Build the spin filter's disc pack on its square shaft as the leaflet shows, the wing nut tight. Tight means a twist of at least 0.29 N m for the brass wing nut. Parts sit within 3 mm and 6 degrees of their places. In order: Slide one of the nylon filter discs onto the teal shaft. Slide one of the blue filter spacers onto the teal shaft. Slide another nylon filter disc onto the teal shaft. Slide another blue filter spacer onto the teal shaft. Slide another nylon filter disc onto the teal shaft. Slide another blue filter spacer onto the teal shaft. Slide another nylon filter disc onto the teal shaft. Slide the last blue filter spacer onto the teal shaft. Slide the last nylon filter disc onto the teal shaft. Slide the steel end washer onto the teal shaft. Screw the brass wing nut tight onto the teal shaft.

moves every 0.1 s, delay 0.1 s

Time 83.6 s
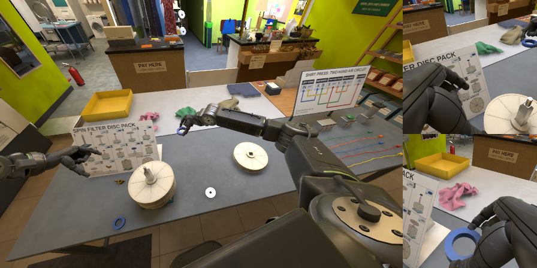C547 R476620365446582481468500595031t512508604i512566605m505538553r492535547l482535543e574581315 L403604310557582502504500400051t513504605i512418605m505464562r491466556l482467550e373567209 E479546

L503498499500500500500 B512539455
B509531464
B506524473
B504515483
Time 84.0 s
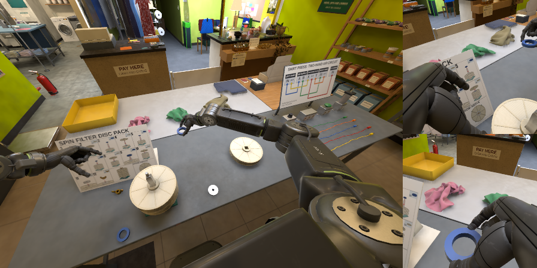C547 R476620365446582481468500595031t512508604i512566605m505538553r492535547l482535543e574581314 L404604310558582502503500400051t513504605i512418605m505464562r491466556l482467550e372567210 E479546

hold
hold
hold
hold
